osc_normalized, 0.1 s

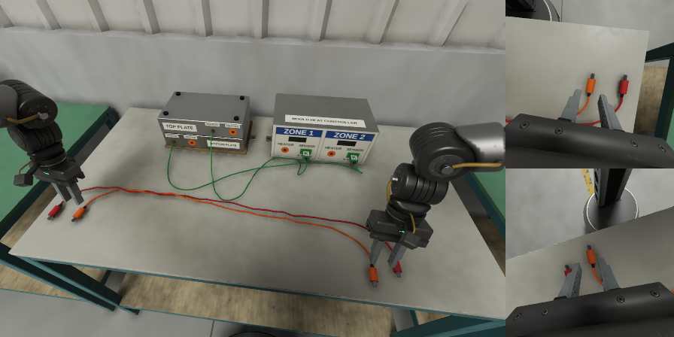R 350 -293 69, -37 6 -93, 15 99 0, 32. L 484 538 68, -21 4 -98, 22 98 -1, 32. Base. Head 3 48. Camera 131 3 617, 67 3 -74, 5 -100 0

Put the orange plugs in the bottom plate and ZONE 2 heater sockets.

[-0.002, 0.001, -0.010, 0.000, 0.000, 0.000, 0.42, -0.003, 0.005, -0.008, 0.000, 0.000, 0.000, 0.40, 0.000, 0.000, 0.000, 0.000, 0.000]
